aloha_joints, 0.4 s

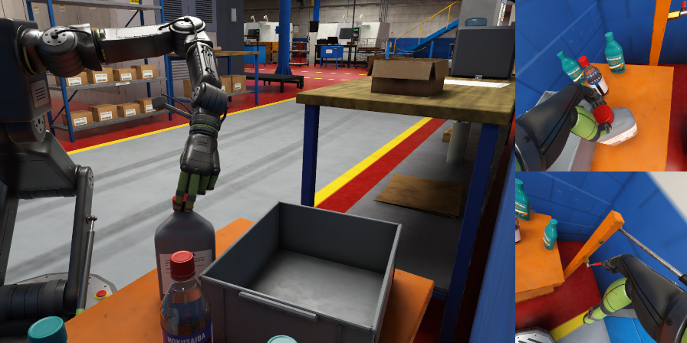R joints 109 6 -81 102 -106 100 -87, 421 76 1014, 0 0 -100, 100 0 0, 96, tips 15 -12 123, 21 106 124, 4 106 125, -13 107 122, -28 104 102. L joints 45 102 -72 99 124 -30 -20, 375 504 783, -2 -26 -97, -100 2 1, 33, tips 15 -23 124, 24 -71 125, 5 -71 125, -10 -41 57, -22 -41 52. Torso joints 307. Camera 1094 527 1094, -93 17 -33, 18 98 0
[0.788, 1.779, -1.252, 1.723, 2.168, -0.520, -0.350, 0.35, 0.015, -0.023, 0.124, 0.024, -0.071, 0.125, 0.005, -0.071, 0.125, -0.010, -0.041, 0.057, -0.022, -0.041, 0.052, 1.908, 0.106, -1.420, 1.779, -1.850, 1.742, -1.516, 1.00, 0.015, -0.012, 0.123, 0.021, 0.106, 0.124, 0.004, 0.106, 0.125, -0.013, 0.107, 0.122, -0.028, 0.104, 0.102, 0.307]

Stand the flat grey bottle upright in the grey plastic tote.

[0.832, 1.879, -1.026, 1.762, 2.122, -0.762, -0.196, 0.19, 0.019, -0.062, 0.107, 0.021, -0.049, 0.118, 0.006, -0.050, 0.116, -0.011, -0.043, 0.056, -0.021, -0.041, 0.051, 1.908, 0.110, -1.420, 1.784, -1.849, 1.742, -1.514, 1.00, 0.015, -0.012, 0.123, 0.021, 0.106, 0.124, 0.004, 0.106, 0.125, -0.013, 0.107, 0.122, -0.028, 0.104, 0.102, 0.307]
